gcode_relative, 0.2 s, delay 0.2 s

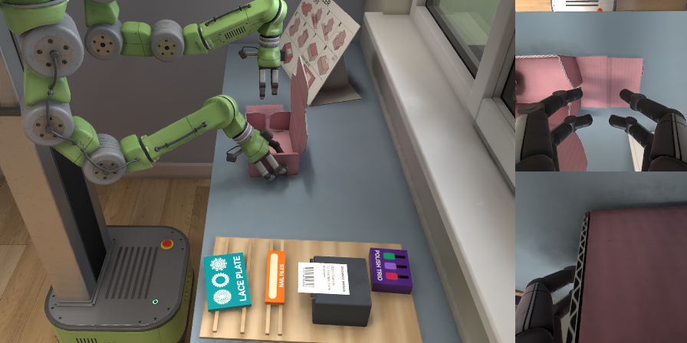R 550 -50 759, 64 3 -77, -5 100 0, 5, tips 18 -13 127, 18 8 126, -18 9 126, -18 -13 127. L 512 228 840, -2 -13 -99, -3 99 -13, 51, tips 19 33 142, 18 -34 141, -18 -19 132, -18 19 132. Base. Camera 501 -1108 1623, -1 77 -64, 100 1 0

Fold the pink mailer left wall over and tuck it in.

T1 G91 G1 X0.0 Y0.0 Z0.0 A0.0 B0.0 C0.0 S0.5
T2 G91 G1 X-1.1 Y13.6 Z-35.5 A-0.9 B-0.5 C0.4 S50.1
T2 M100 (thumb) -0.1 -3.0 -4.0
T2 M100 (index) 0.0 2.0 -3.6
